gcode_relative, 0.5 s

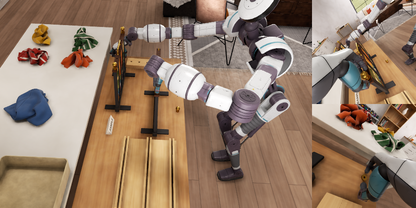R 893 -629 35, 0 1 -100, 97 -25 0, 22, tips 24 29 134, 25 88 135, 9 54 93. L 689 216 399, 0 0 -100, 11 99 0, 37, tips 22 -29 153, 33 -86 155, 9 -86 154. Base. Camera 884 1495 1453, -11 -73 -67, -99 11 4

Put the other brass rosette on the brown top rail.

T1 G91 G1 X14.1 Y-13.7 Z-13.7
T2 G91 G1 X0.0 Y0.0 Z0.0 A0.0 B0.0 C0.0 S37.0
